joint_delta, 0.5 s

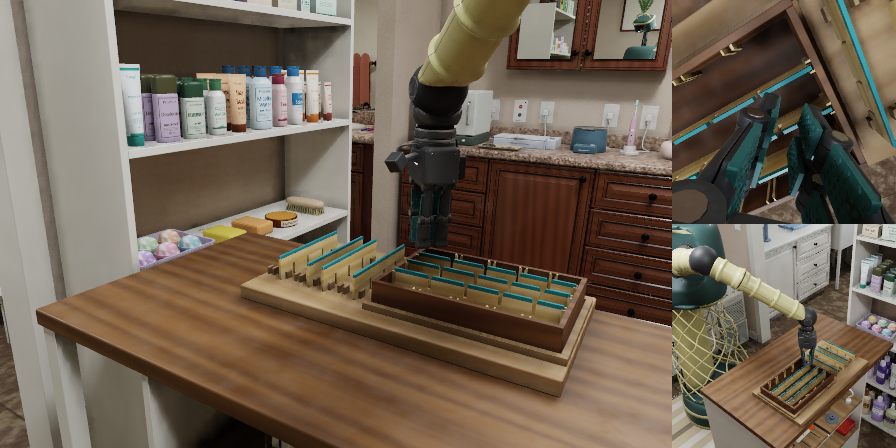R joints 120 40 27 85 -57 -54 90, 827 -436 138, 0 0 -100, 94 34 1, 19. Torso joints 742. Base. Camera -4 -404 396, 95 14 -28, 15 -99 1

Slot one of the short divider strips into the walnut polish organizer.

R463481581520441477156500 B500500500
